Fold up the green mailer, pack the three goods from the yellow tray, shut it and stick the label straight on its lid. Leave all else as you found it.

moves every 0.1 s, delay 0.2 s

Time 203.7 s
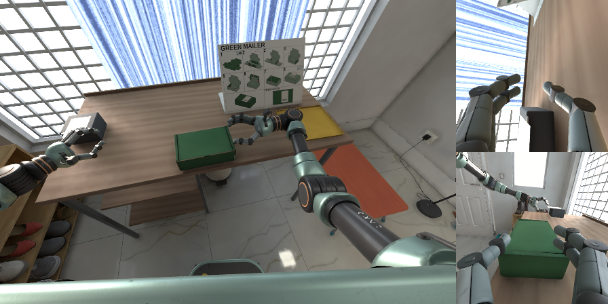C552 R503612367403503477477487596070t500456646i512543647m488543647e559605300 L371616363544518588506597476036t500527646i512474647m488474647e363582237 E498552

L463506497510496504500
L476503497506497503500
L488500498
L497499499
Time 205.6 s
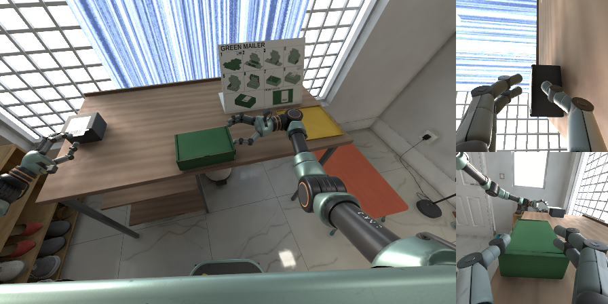C552 R503612367403503477477487596070t500456646i512543647m488543647e559605300 L347619362537504593499600496029t500523646i512478647m488478647e369593246 E498552

L499498510t500494500i500506500m500506500
L500498508t500495500i500506500m500506500
L500499505t500495500i500506500m500506500
L500499502t500495500i500506500m500506500
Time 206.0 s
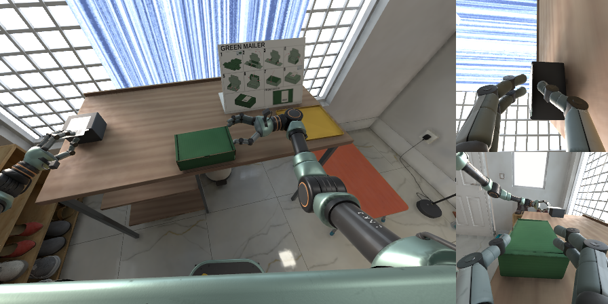C552 R503612367403503477477487596070t500456646i512543647m488543647e559605300 L346619367537504593499600496015t500517646i512484647m488484647e371595252 E498552

Lt500495500i500506500m500506500
Lt500495500i500506500m500506500
Lt500499499i500502499m500502499
Lt500497498i500503498m500504498
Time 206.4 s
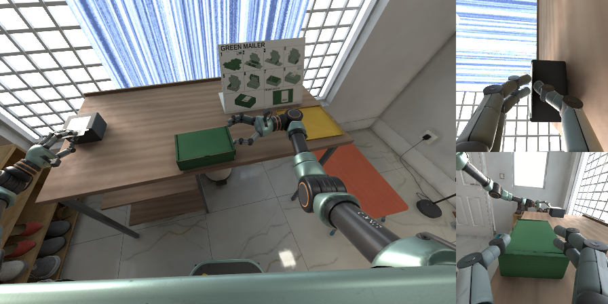C552 R503612367403503477477487596070t500456646i512543647m488543647e559605300 L345619369537504593499600496002t500510646i512491647m488491647e372595255 E498552

Lt500493496i500506496m500506496
Lt500490495i500508496m500509496
Lm500508496
hold
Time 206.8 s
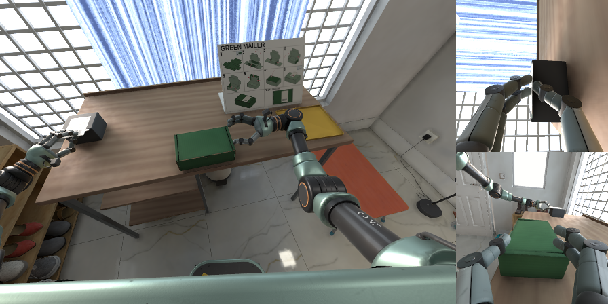C552 R503612367403503477477487596070t500456646i512543647m488543647e559605300 L345619369537504593499600496000t500508645i512493646m488493647e372595255 E498552

Li500508497
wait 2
R499498500502500500500t500492500i500508500m500509500 L501496498501500500500
R497497503504501499500t500484500i500517500m500517500 L501492498502500501500
R495495506508501499500t500482500i500518500m500518500 L501484497503500501500
R493494508510501499500 L503478496
R492493509512502498500 L512476497501501501500
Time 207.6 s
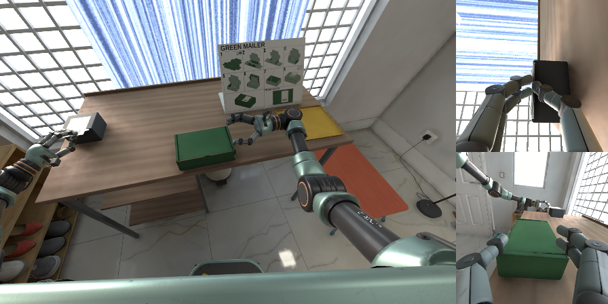C552 R502612367403505478477484596086t500448646i512551647m488551647e558604301 L345618369537503593499600498000t500507644i512494646m488494646e372595254 E498552

R491493510512502498500 L522478499500503501500
R491493510512502498500t500499500 L535485501500505500500
R490493511513502498500 L545492503499506499500
R491493510513502498500 L549496504499506499500
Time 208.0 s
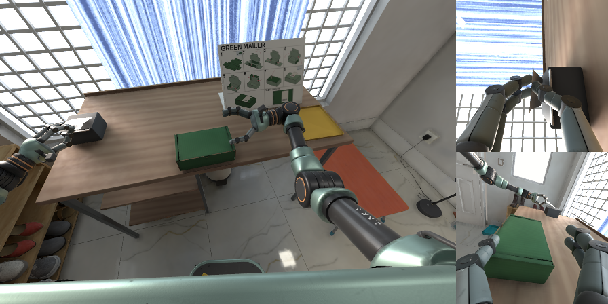C552 R498610372402510481479469593109t500437646i512562647m488562647e556602303 L350609369539502592498600499000t500507644i512494646m488494646e368591248 E498552

R491493510512502498500 L550496503499506500500
R491493510513502499500 L552497503499505500500
R491493510513502499500 L551497502499504500500
R491493510512502498500 L552497502499504500500
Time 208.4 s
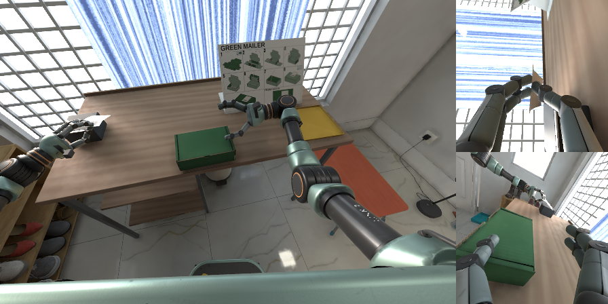C552 R494607377402516486480453586110t500436646i512562647m488562647e554599305 L370607370546503589498600498000t500507644i512494646m488494646e368592244 E498552

R490492511512502498500 L552497501498504500500
R490493511513502498500 L552497500498503500500
R490493510513502498500 L552497500498502500500
R491493510512502498500 L552498500
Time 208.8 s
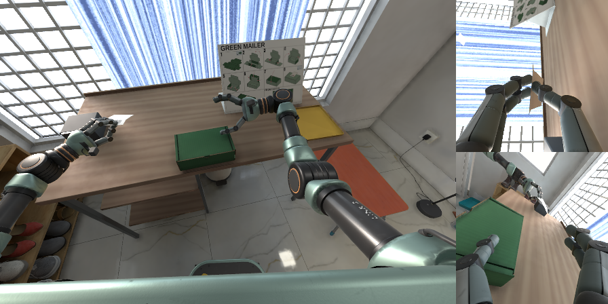C552 R489605382403521492481438576110t500436646i512562647m488562647e551596307 L392607372551505586498600496000t500507644i512494646m488494646e371597242 E498552

R491493510512502498500 L551497500499500500500
R491493510513502498500 L552497499498500500500
R491493510513502498500 L552497498
R491493510512502499500 L551498498498499501500t500493497i500508496m500507497
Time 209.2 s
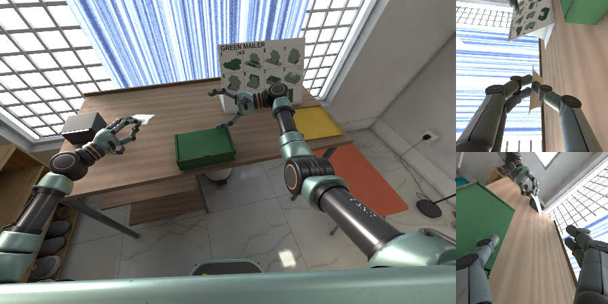C552 R485603387403525499480426564110t500436646i512562647m488562647e548594308 L414606372552506585499600494000t500507644i512494646m488494646e380607243 E498552

R490494510513502499500 L552498498498498501500
R491494509513502498500 L551498498498497500500
R491493510512502498500 L552498497499496500500
R491493510512502498500 L549498497499496500500
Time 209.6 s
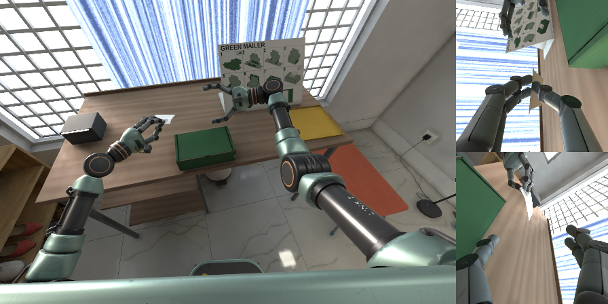C552 R480600392404526506480416550110t500436646i512562647m488562647e545592309 L436606371551508586499600491000t500507644i512494646m488494646e398620244 E498552

R492494508511502498500 L545498497498497500500
R493495506508501499500 L535498497498498501500
R496496504506501499500 L523499497499498501500
R498498501 L511499498
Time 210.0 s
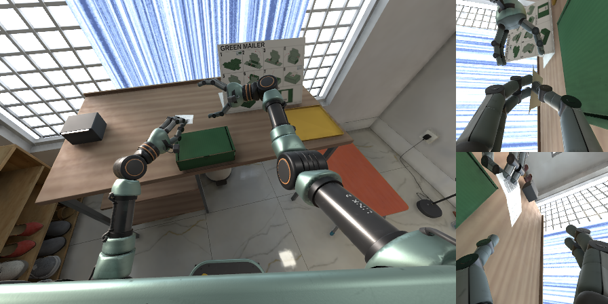C552 R476598397405528514478409535110t500436646i512562647m488562647e542590310 L457605371546510588500599489000t500507644i512494646m488494646e429630245 E498552

L503499499
hold
hold
hold
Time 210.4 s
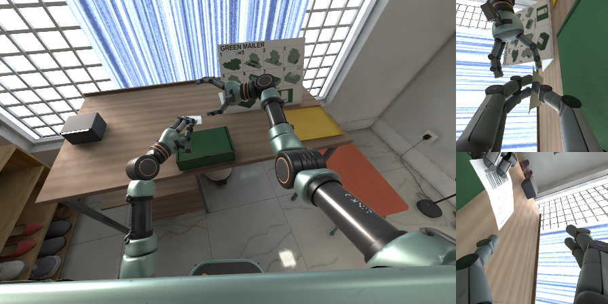C552 R475597399405528516478407530110t500436646i512562647m488562647e541589311 L463605370544511589499599488000t500507644i512494646m488494646e441630245 E498552

hold
R501498498
L500500499
hold
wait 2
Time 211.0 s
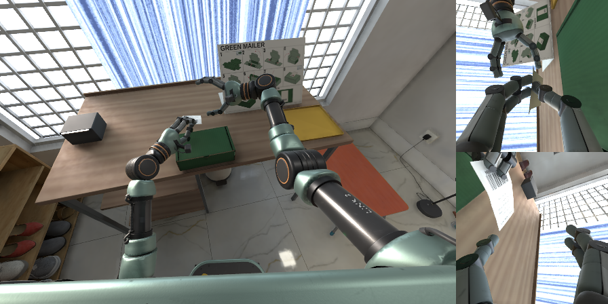C552 R475597398405528516478407530110t500436646i512562647m488562647e542589310 L463605370544511589499599488000t500507644i512494646m488494646e441630245 E498552

B498496502
B493486506
L501498499 B485472512
B479460517
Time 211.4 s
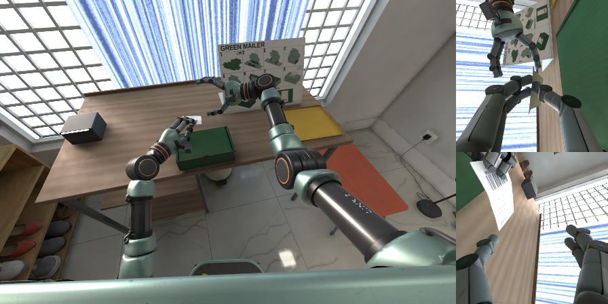C552 R475597398405528516478407530110t500436646i512562647m488562647e542589310 L463605370544511589500599488000t500507644i512494646m488494646e441630245 E498552

R505496496 B475453520
B476453519
B479460517
B485471513
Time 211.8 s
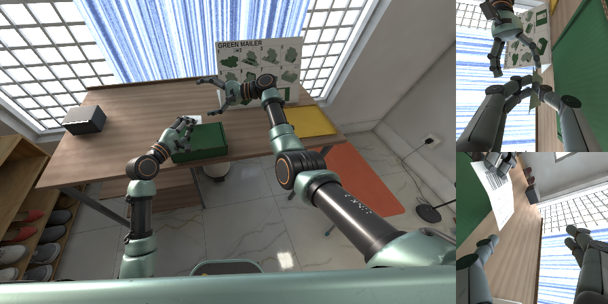C552 R475597398405528516478407530110t500436646i512562647m488562647e542590310 L463605370545511589499599488000t500507644i512494646m488494646e441630245 E498552

B492485507
hold
hold
hold
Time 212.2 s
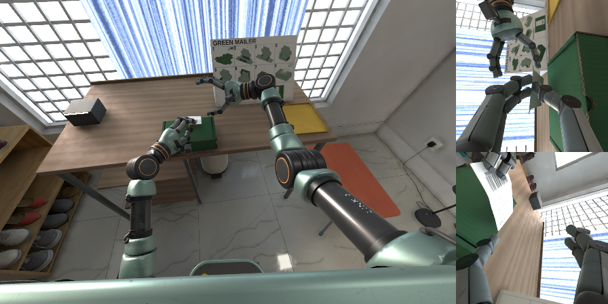C552 R475597399405527516478407530110t500436646i512562647m488562647e540589311 L462605371544511589499599488000t500507644i512494646m488494646e439630246 E498552

hold
hold
hold
hold
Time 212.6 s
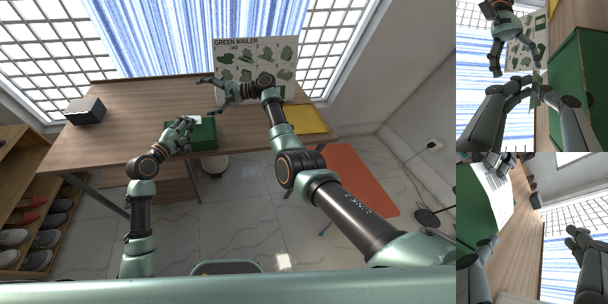C552 R475597398405528516478407530110t500436646i512562647m488562647e542589310 L463605370544511589500599488000t500507644i512494646m488494646e441630245 E498552

hold
hold
R496499498 L501501499499500498500
R490499497 L502504499498499497500
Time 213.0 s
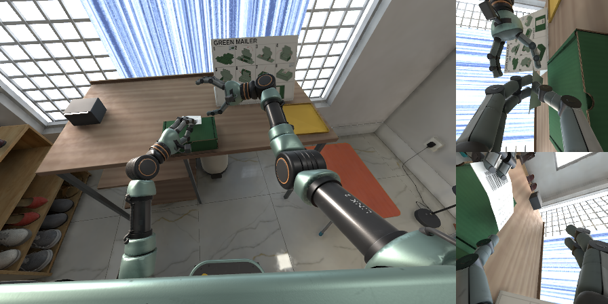C552 R475597398405528516478407530110t500436646i512562647m488562647e542589310 L463605370544511589499599488000t500507644i512494646m488494646e441630245 E498552

R481500495 L503508500496498495500
R475501494 L503510500494498494500
R474503494 L502510500491499495500
R477503495 L501509500490499497500
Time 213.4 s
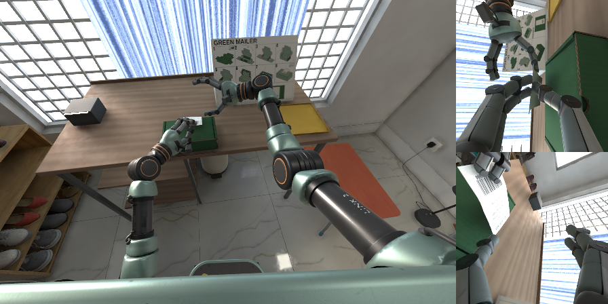C552 R471597398405528516478407530110t500436646i512562647m488562647e539589310 L463607370544512589504599485000t500507644i512494646m488494646e442630244 E498552

R484503496 L501505500491499498500
R491503497 L501503500494500499500
hold
R499499498 L500500499499500500500
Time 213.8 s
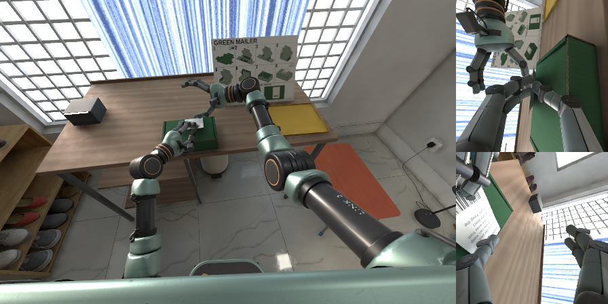C552 R461599396405528516478407530110t500436646i512562647m488562647e534588309 L464612371543521588510596472000t500507644i512494646m488494646e444630246 E498552

hold
hold
R501501498
R501504497 L501499498
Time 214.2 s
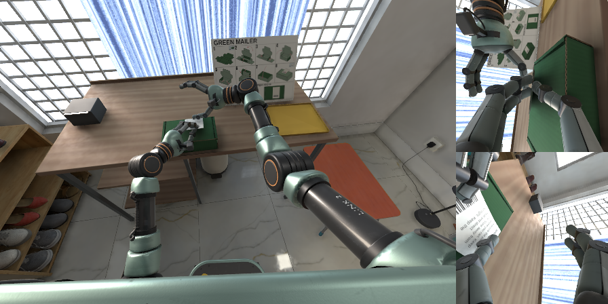C552 R460600396405528516478407530110t500436646i512562647m488562647e533588309 L464612371543524587510595469000t500507644i512494646m488494646e444630247 E498552

R501507496 L501499497
R501509496
R501512496 Li500509496m500506498
R501512497
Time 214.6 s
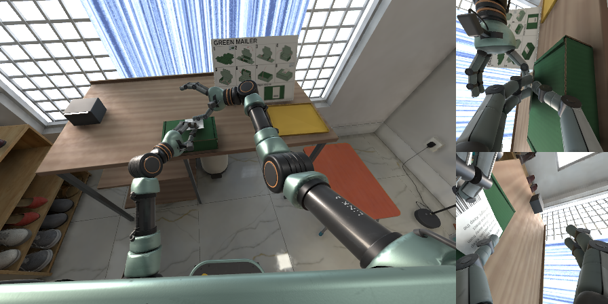C552 R460602395405528516478407530110t500436646i512562647m488562647e533589308 L464612370543523587510595469000t500507644i512494646m488494646e444630246 E498552

R501510498t500498499
R500509498
Rt500491498
Rt500488498
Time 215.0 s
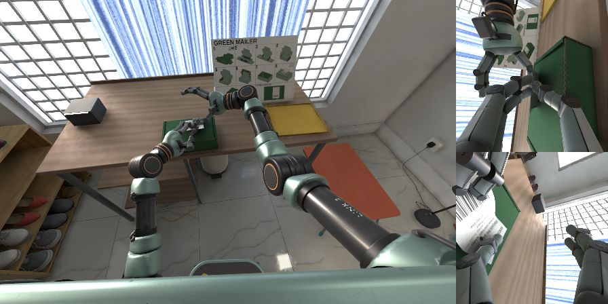C552 R460605395405528516478407530103t500443647i512562647m488562647e533591308 L464612371543523587510595469000t500507644i512494646m488494646e444630247 E498552

Rt500486498
R500506499t500484497 L500499499
R500505499t500483496
R500502499t500482496
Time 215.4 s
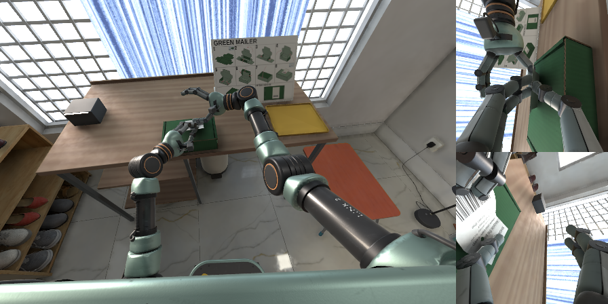C552 R460606395405528516478407530101t500444647i512562647m488562647e533591308 L464612371543523587510595469000t500507644i512494646m488494646e444630247 E498552

R501498499t500481495
R501498498t500481495 L499499499500502500500
R501500498t500483495 L497499498500503500500
R501501498500499500500t500484495 L496499498500504500500
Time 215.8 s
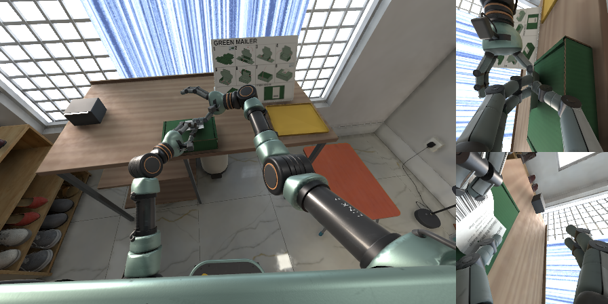C552 R460605395405528516478407530106t500439646i512562647m488562647e533590308 L464612371543523587510595469000t500507644i512494646m488494646e444630247 E498552

L497499499500504500500
Rt500487496 L498499499500503500500
R502505499 L499499499500502500500
R502507499
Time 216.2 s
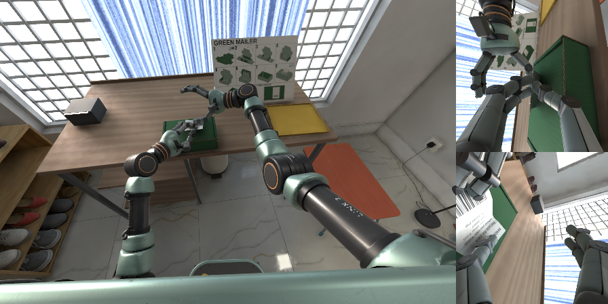C552 R460603395405527515479407530112t500434645i512562647m488562647e534590308 L463612370548523585509595469000t500507644i512494646m488494646e438630248 E498552

R502510499t500489497
R501512499
R501514499
hold
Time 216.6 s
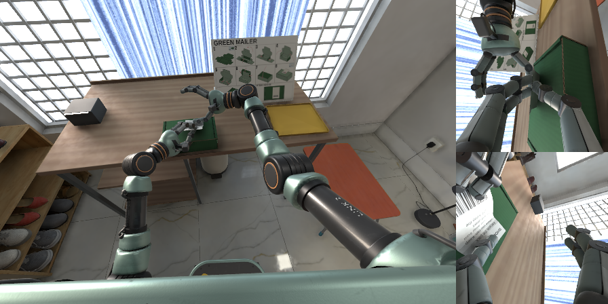C552 R460604395405527515479407530110t500435645i512562647m488562647e534590308 L463612370549524584508595469000t500507645i512494646m488494646e436630248 E498552

R500512500
Rt500483495
hold
Rt500482495 Lt500494497i500506497m500504498
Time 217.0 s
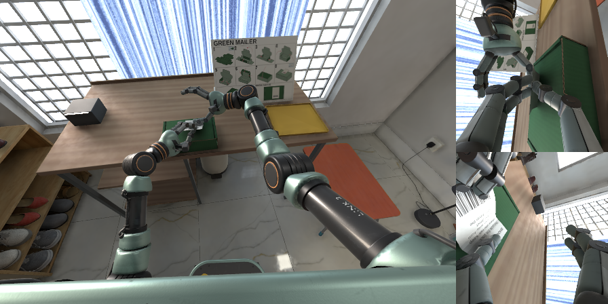C552 R460605395405528515478407530106t500439646i512562647m488562647e534590309 L463612371549524584508595469000t500507645i512494646m488495646e435630249 E498552

Rt500481495 Lt500498499i500502499m500501499
Rt500480494 Lt500501500i500499500m500499500
Lt500502500i500498500m500498500
Rt500479494 Lt500503500i500497500m500496500
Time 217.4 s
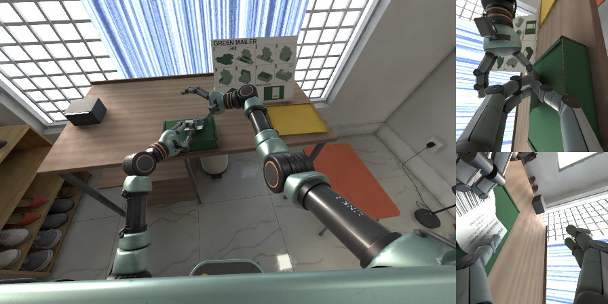C552 R460605395405528515478407531106t500439646i512562647m488562647e534589309 L463612371549523584508595469000t500508645i512494646m488494646e436630249 E498552

Rt500478493 Lt500504500i500496500m500495500
Lt500507500i500494500m500493500
Rt500478493 Lt500508500i500495500
Lt500508501i500496500
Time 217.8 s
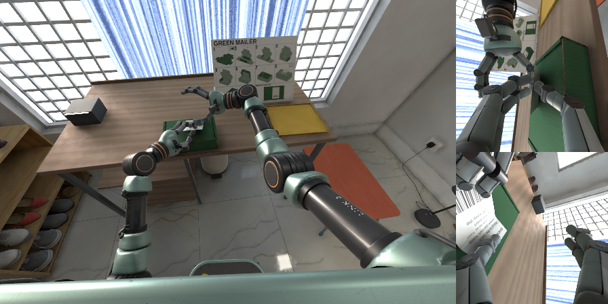C552 R460605395405528515478407531107t500439646i512562647m488562647e534589310 L463612371549523584508595469005t500512645i512490646m488490646e436630249 E498552

Rt500477492 Lt500506501
Lt500504501m500499500
Rt500476492 Lt500502501
Rt500476492
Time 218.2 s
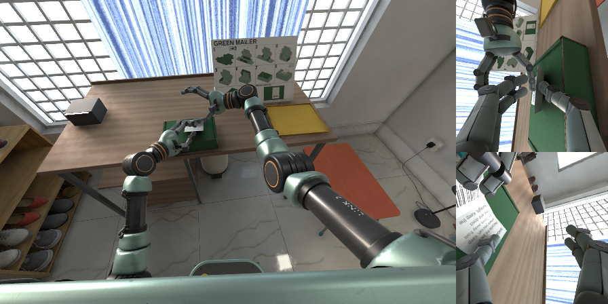C552 R460604395405528515478407530107t500438646i512562647m488562647e534589310 L463612371549523584508595469017t500519645i512485646m488486646e435630249 E498552

Lt500500501
Rt500476491 Lt500499501
hold
Rt500476491 L501500499500501500500t500499500
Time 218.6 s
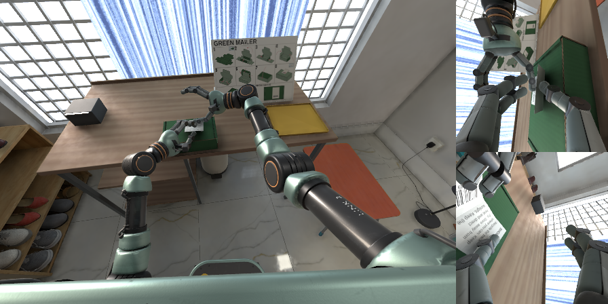C552 R460604396405527515478407530108t500437646i512562647m488562647e534589310 L463612371549523584508595469018t500520646i512485646m488485646e435630249 E498552

Rt500476491 L501500496500502500500t500499500
L502500491500504501500t500499500
Rt500475491 L503500488500506501500
L502501486500506501500t500498499
